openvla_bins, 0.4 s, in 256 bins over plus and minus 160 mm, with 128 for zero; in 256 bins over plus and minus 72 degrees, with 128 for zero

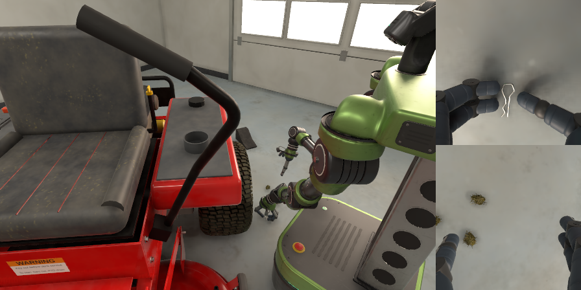R 405 120 1572, -20 61 77, 14 -76 64, 126, tips 0 -75 146, 12 74 147, -12 74 147. L 277 423 1444, 1 84 54, -94 -17 29, 20, tips 0 19 129, 12 -18 130, -12 -18 130. Camera 1145, -1 -84 -54

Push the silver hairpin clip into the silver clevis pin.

128 128 128 128 128 128 255 128 128 128 128 128 128 128 128 128 129 129 129 128 128 128 10 128 122 128 128 133 128 128 133 128
